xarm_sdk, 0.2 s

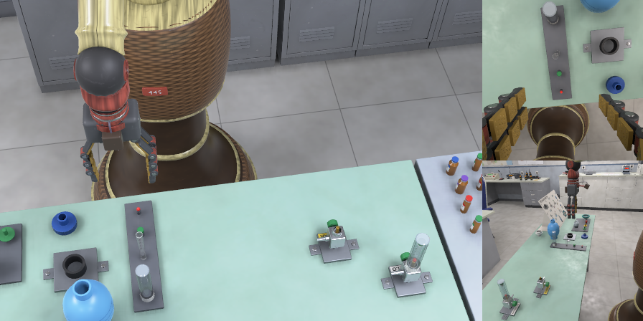R 594 -28 1034, -1 0 -100, 7 -100 0, 92. Camera 1432 159 2202, -59 2 -81, 3 100 0
arm.set_servo_cartesian([594.3, -27.6, 1033.8, -179.9, 0.4, 4.0])
arm.set_gripper_position(592)

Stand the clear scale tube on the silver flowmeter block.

arm.set_servo_cartesian([622.8, -21.8, 991.0, -180.1, -0.5, 6.0])
arm.set_gripper_position(334)
